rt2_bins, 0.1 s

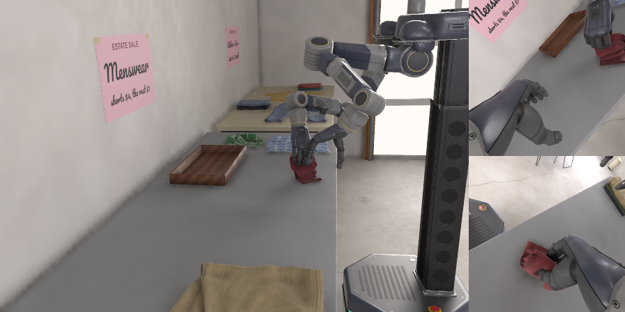R 429 82 832, 7 -26 -96, -27 93 -27, 12, tips 16 36 123, 21 63 125, 4 63 125, -12 61 122, -27 62 109. L 363 396 932, 8 -3 -100, -93 36 -8, 76, tips 15 -1 124, 21 -93 126, 4 -92 125, -13 -92 122, -27 -91 109. Base. Camera 422 1674 1357, 17 -94 -30, -99 -16 -5

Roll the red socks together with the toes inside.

0 127 129 129 119 126 128 254 128 128 128 128 128 128 128 127 127 128 128 128 128 128 128 128 128 128 128 128 128 53 128 128 128 128 128 128 128 128 128 128 128 128 128 128 128 128 128 128
